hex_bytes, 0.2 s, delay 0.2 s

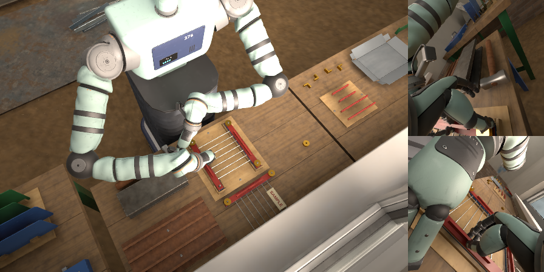R 6 969 347, 1 100 1, 86 -1 52, 1, tips 14 31 104, 21 44 105, 6 44 104. L -75 966 404, 0 100 0, 40 0 92, 56, tips 14 -5 105, 20 -74 105, 5 -73 105. Base. Camera 1001, 0 90 43, 100 0 0

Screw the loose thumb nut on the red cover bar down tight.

800800800800800800FFF80080080080C81C80A7FF80C80878F831801800800800427800800800800800800800800800800800800
